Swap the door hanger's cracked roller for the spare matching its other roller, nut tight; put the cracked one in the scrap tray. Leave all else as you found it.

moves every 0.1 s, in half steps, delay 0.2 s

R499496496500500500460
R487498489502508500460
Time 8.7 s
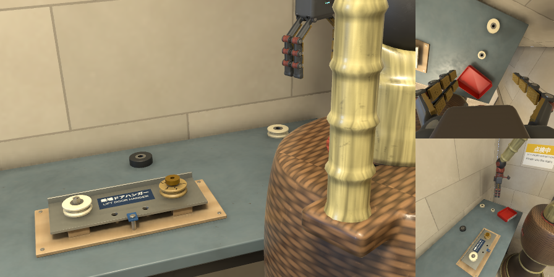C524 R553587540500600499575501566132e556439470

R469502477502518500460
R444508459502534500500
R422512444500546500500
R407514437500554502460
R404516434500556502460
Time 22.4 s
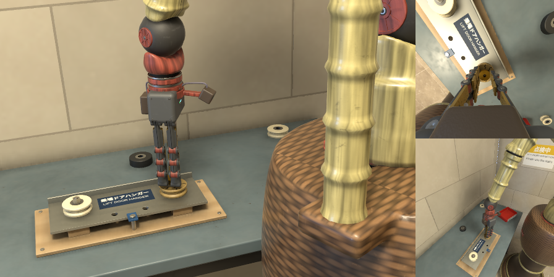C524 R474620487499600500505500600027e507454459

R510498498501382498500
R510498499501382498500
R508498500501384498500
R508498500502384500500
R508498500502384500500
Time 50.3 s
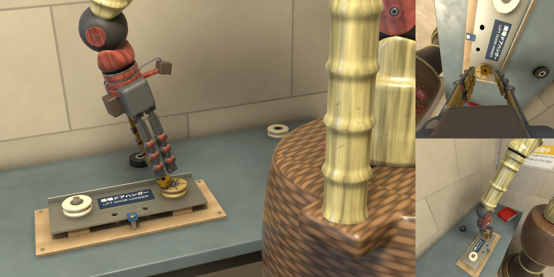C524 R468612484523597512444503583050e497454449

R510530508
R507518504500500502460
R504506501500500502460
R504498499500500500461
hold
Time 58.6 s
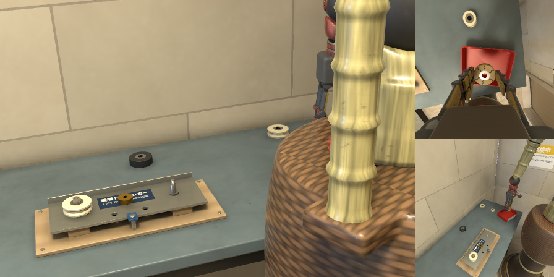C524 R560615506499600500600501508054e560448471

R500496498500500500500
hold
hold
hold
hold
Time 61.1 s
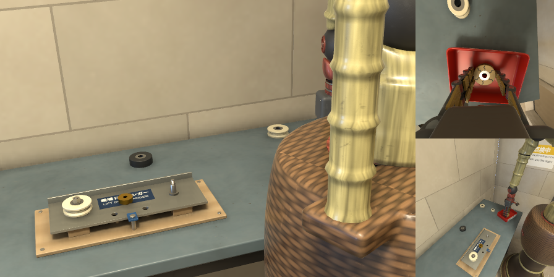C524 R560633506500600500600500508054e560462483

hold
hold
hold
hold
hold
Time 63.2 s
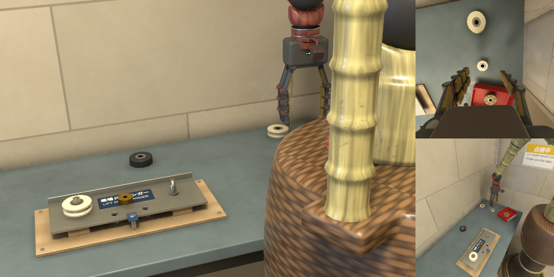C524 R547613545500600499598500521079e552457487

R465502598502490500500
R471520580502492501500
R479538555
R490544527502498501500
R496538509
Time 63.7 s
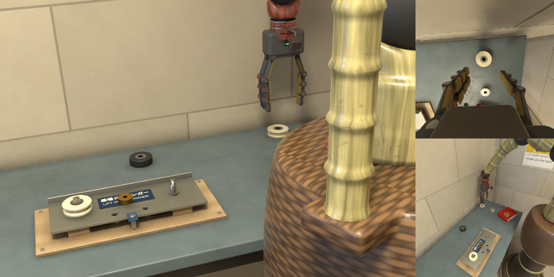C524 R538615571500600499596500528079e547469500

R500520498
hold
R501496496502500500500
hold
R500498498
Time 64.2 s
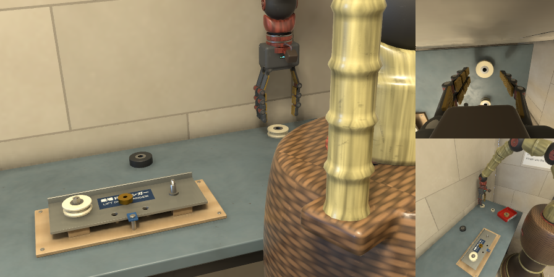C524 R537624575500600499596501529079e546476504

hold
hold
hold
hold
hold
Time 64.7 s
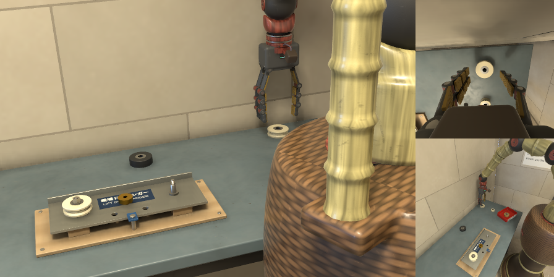C524 R537624575500600500596500529079e546477504

R500510498500500500491
R500524498
R499536496
R500536498
R500530498
R500520498502500500460
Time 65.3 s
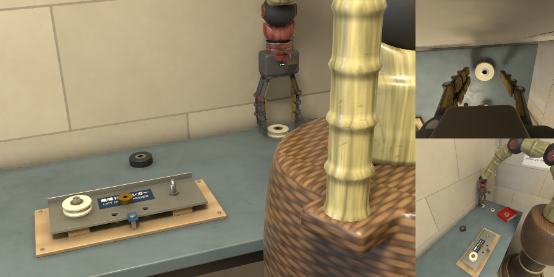C524 R536630575500600499596500529076e546480506

R499510496502500500460
R499502496502500500460
R500498498500500500460
R500496498500500500490
R500496498500500500490
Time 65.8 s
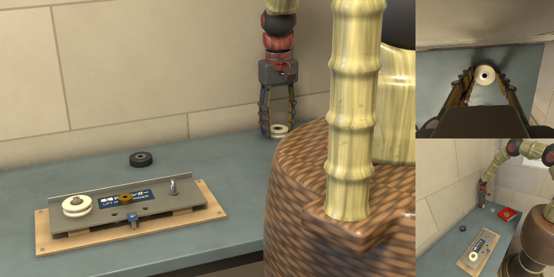C524 R536634575500600500596500529055e546484508

R500496498500500500490
hold
hold
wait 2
R501474496
R501448496
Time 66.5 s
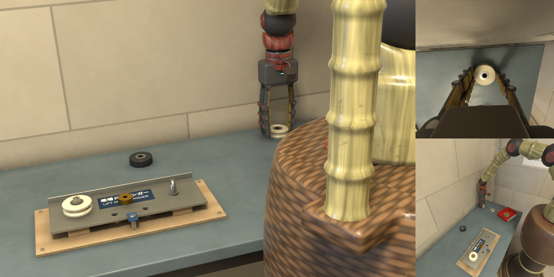C524 R536634576500600500596500529054e545484508

R499414496
R495398489
R482402471500498500500
R466424449500494500500
R450456426498492500500
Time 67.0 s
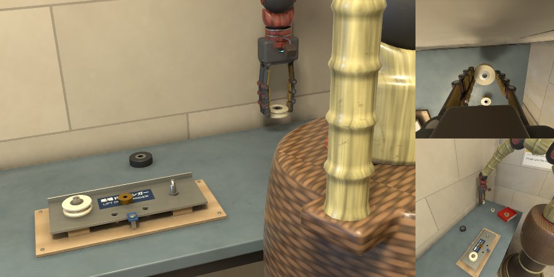C524 R535615573500600501595500530054e546470500

R439478415498492500500
R437492407498492500500
R436496405500490500500
R437496407500490500500
R436498405498492500500
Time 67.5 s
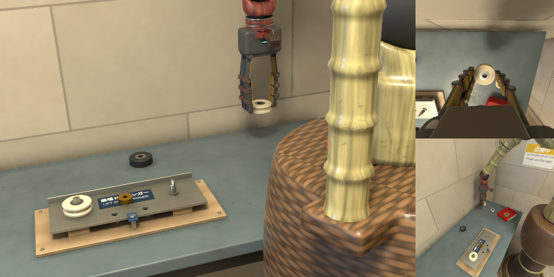C524 R522610555500600501593500536054e540460490

R437496407498492500500
R436496405499490502500
R437496407499490502500
R436498405498492500500
R437498407498492500500
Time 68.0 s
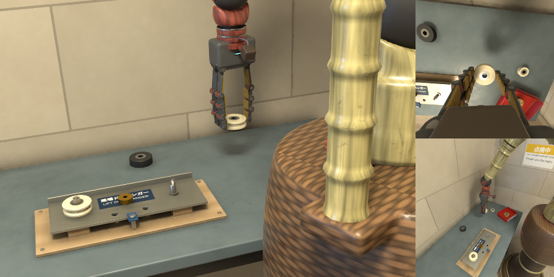C524 R505609531500600501590499544054e531453478

R437496407499490502500
R437496407499490502500
R437496407498490500500
R437496407498492500500
R438498411499492502500
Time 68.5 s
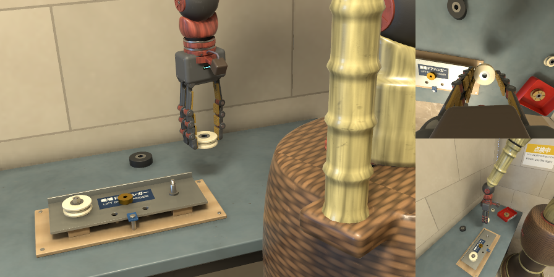C524 R489609507500600501586499551054e522449465

R447506421499492502500
R459514438499494502500
R476524463
R490530484
R497520497
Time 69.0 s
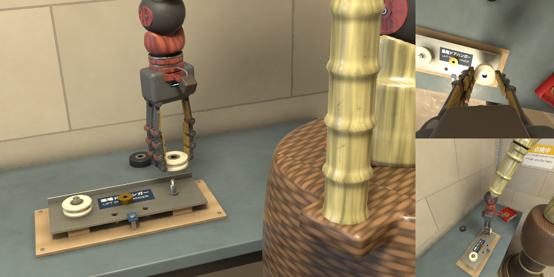C524 R475613487500600501583499556054e511450455

R502506500
hold
R504496499500498500500
hold
hold
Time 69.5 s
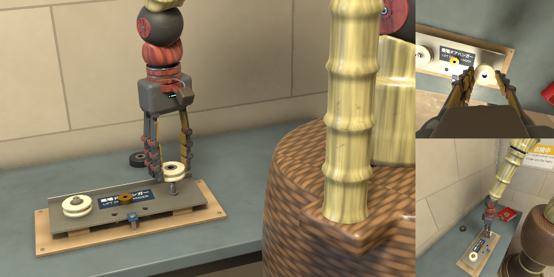C524 R474616486500600500583500556054e510452456

hold
hold
R506496500
R507496502
hold
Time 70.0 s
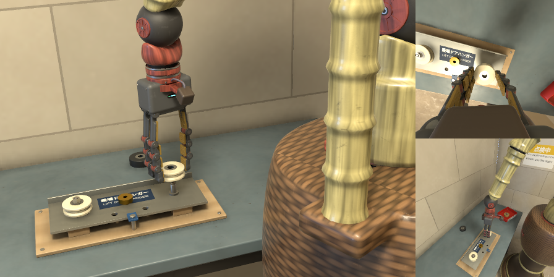C524 R474616486500600500582500557054e509452456

hold
hold
R503510497
R503522497
R503530497
R502530500
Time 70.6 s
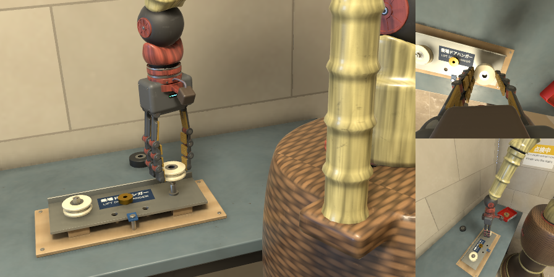C524 R475617486500600500582500557054e508453457

R502528501
R504524499
R504514499
hold
hold
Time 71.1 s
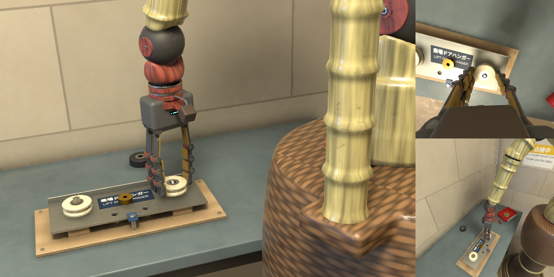C524 R475625487500600500582500557054e505458460

R504498499500500500515
hold
hold
hold
hold
hold
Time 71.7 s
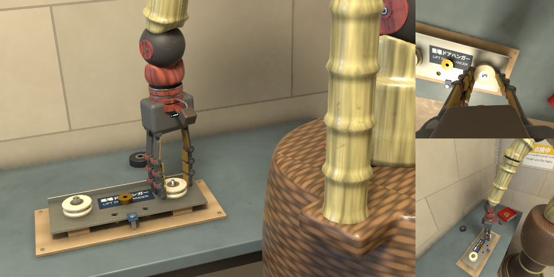C524 R475625486500600500582500557054e505459460

hold
hold
R502494500
R502474500
R502450500500500500485
R495440497500494500500
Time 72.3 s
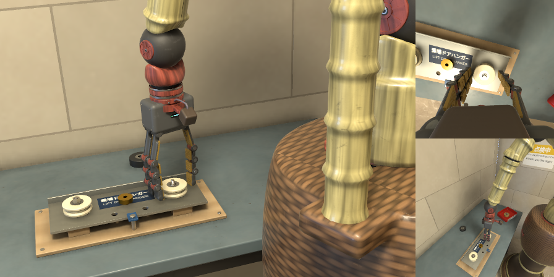C524 R475625486500600500582500557069e505459460

R484448494500486500500
R471468491500474500500
R460486488500464500500
R453496487500460500500
R453498487500460500500
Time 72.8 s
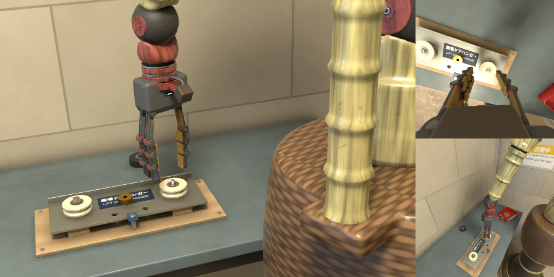C524 R472614485500600501577500564055e508451454

R457496486498460500500
R457496484498460500500
R457498484500462502500
R459502486500464502500
R469512491500472502500
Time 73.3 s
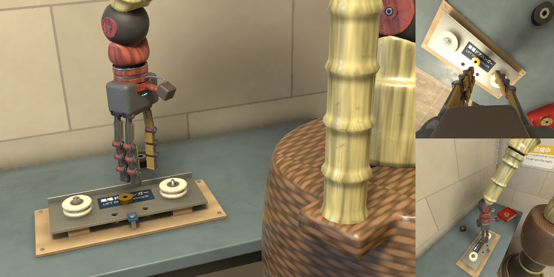C524 R459614482501600500549500587054e502453452

R482522494500482500500
R493518498500492500500
hold
hold
hold
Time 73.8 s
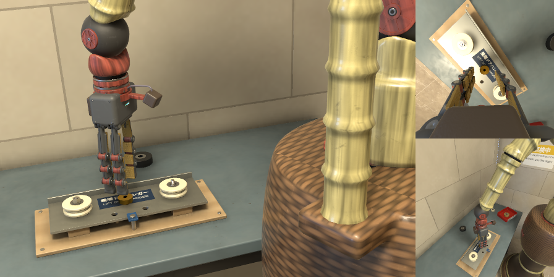C524 R452618480501600500529500596054e496457452

hold
hold
hold
R502516500500500500489
R502532500
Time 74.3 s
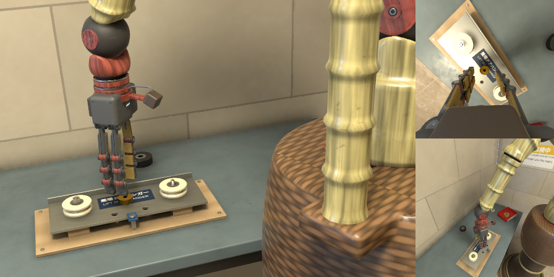C524 R452618480500600500529500596054e497457452

R501538498
R500530500
R504518499500500502500
R506506499500500502460
R504498499500500502460
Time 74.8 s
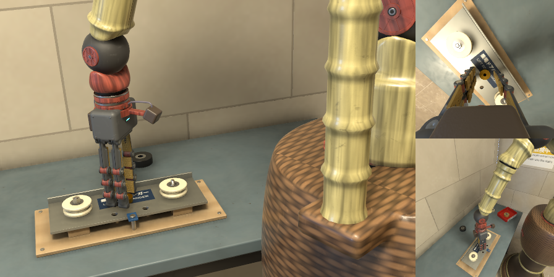C524 R451626480501600500529500596043e493463454

R502496500500500500460
hold
hold
R502476500500494500500
R504456499500488502500
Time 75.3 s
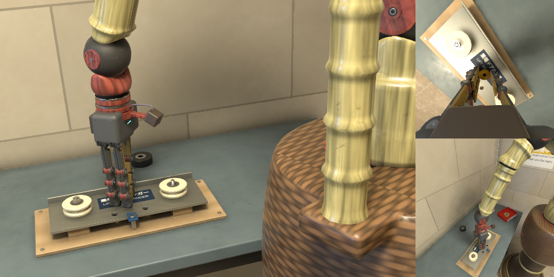C524 R452627479500600500529500596027e492463454

R511436503500480502500
R526434504500474500500
R540446512500468498500
R558470516500466498500
R567490520500466498500
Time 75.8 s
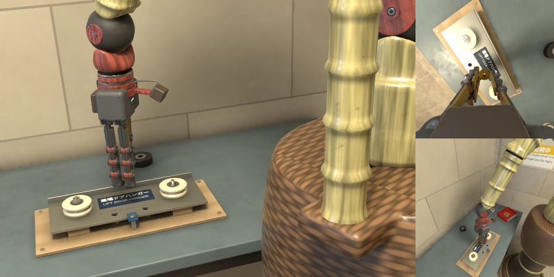C524 R454614480499600501513499599027e499455451

R570496521500466500500
R569500519500468500500
R562506517502470500500
R542516512501480498500
R522522505501490498500
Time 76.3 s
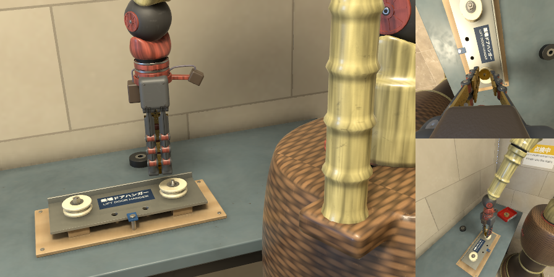C524 R471613485499600500483500599027e508450454

R507516502
hold
hold
hold
hold
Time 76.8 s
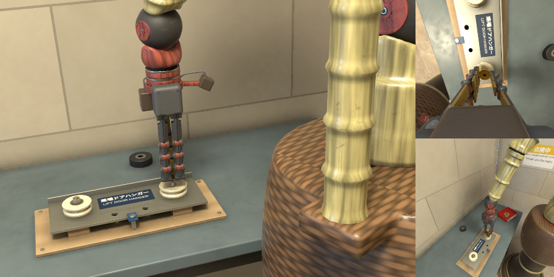C524 R474617486500600500476500597027e509452456

hold
R504504501
R507510502
R507512502
R504508501
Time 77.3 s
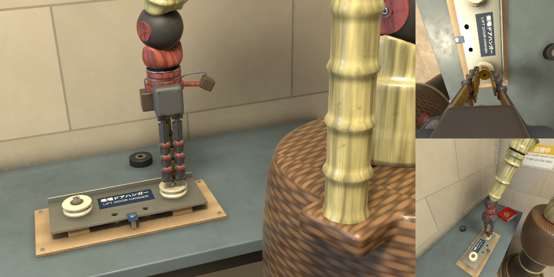C524 R475618487500600500477500597027e508453457

R502506500
hold
hold
R502494500
R502484500
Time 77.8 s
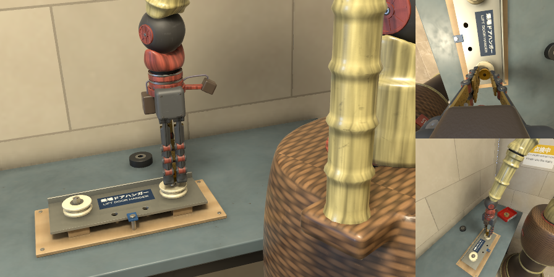C524 R475619487500600500477500597027e508454458

R502480500
hold
hold
hold
hold
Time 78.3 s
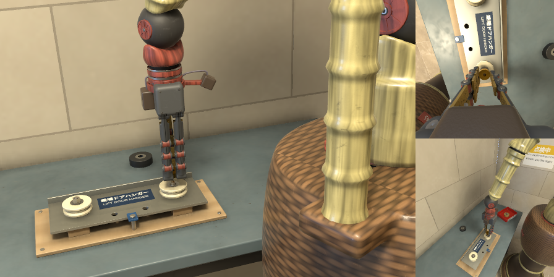C524 R475616487500600500477500597027e509452456

R502504501
R502510500
R502514500
R502512500
hold
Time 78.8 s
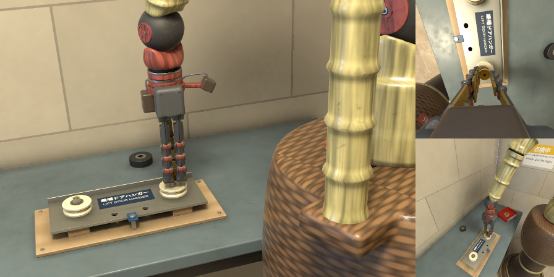C524 R475619487500600500477500597027e508454457

hold
hold
R504500499500522502500
R504500499499550502500
R504500499498578500500
R504500499500598500500
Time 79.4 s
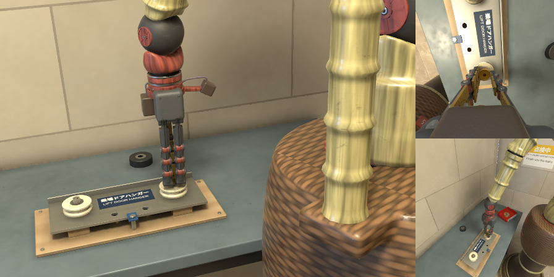C524 R475620487500600500481500598027e508454458

R504498499500608500500
R504498499498610500500
R504498499499608502500
R504498501499608502500
R504498501499608502500
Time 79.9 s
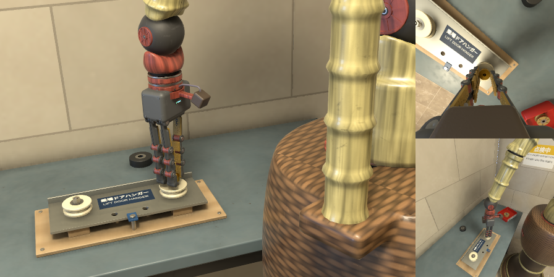C524 R475620487500600500560500580027e508455458

R504498501498610500500
R504498501498610500500
R504498501500610502500
R504498501500608502500
R505498503500608502500
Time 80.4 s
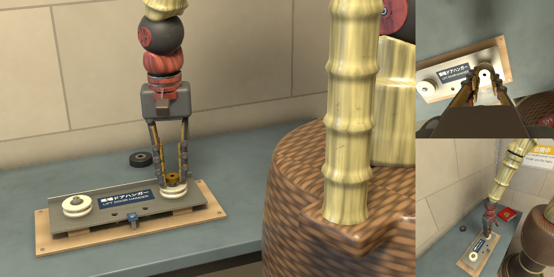C524 R475620486500600500600500496027e508455458

R507498502500610502500
R507498502500610502500
R507498502500608502500
R507498502500608500500
R506498500500610500500
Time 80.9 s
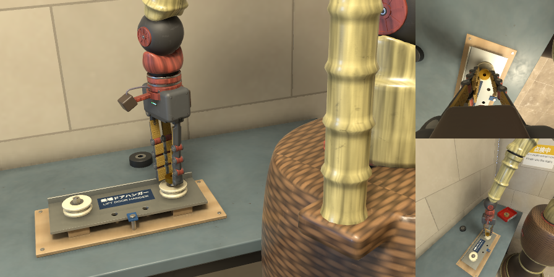C524 R474620487500600500554500416027e508455458

R508498500500604500513
R508498500500582500500
R508500500500554500500
R506500500500526498500
R502496500500510500500
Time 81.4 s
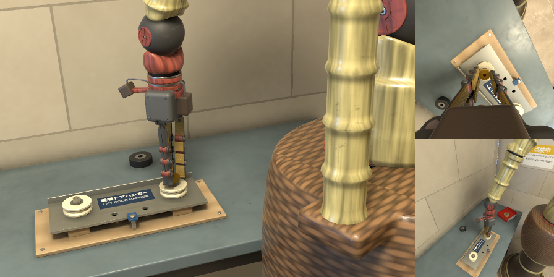C524 R474620487499600500468500405028e508455458

hold
hold
hold
hold
R502498501500474500500
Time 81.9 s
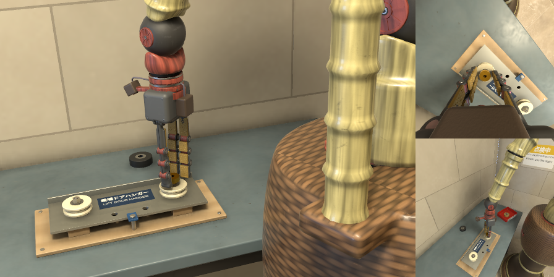C524 R475620487500600500456500410040e508455458

R502498501500446500500
R502496500500416500500
R502496500502396500500
R502496500502386500500
R504498499500384500500
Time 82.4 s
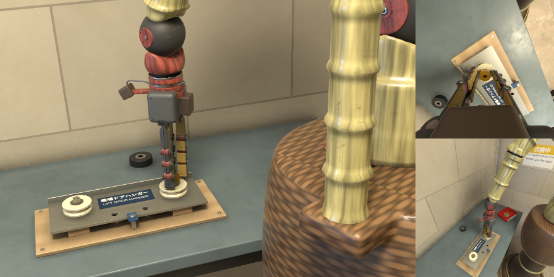C524 R475620487500600500489500401040e508455458

R504498499500384498500
R504498501500386500500
R502496500500386500500
R502496500502384500500
R502496500502384500500
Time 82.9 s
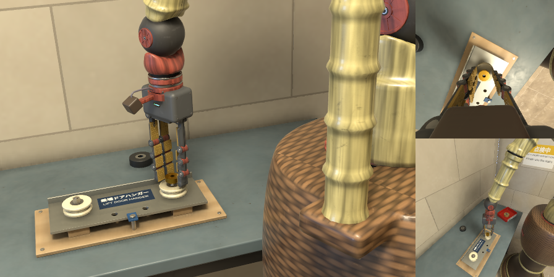C524 R475620487500600500585500447040e508455458

R502496500500384500500
R504498501500384500500
R504498501500384500500
R504498499502384500500
R502496500502384500500
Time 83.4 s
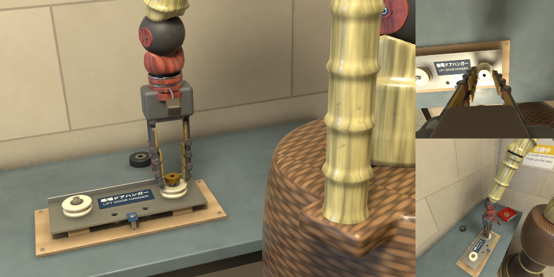C524 R475620487500600500593500537040e508455458

R502496500502384500500
R502496500500384498500
R502498500500386498500
R502498500500386500500
R502496501502384501500
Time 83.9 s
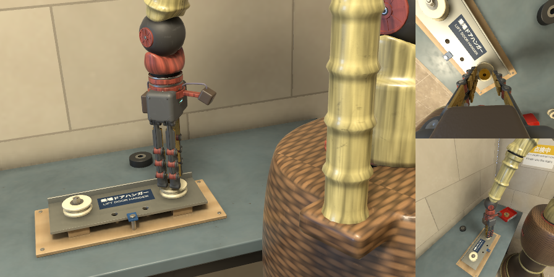C524 R475620487500600500505500600040e508455458

R504496499502384500500
R504496499502384500500
R502498500500384500500
R502498501500384500500
R502498500500384500500
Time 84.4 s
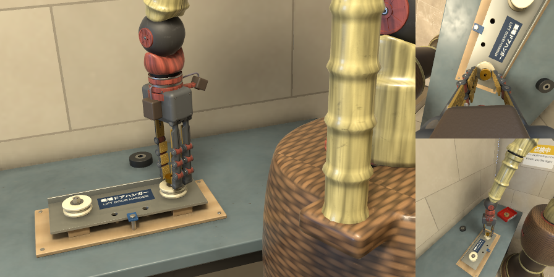C524 R475620487500600500423500564040e508455458

R502496500502384500500
R504496499502390500460
R504496499500416500500
R504494499500446500500
R502494501500474500500
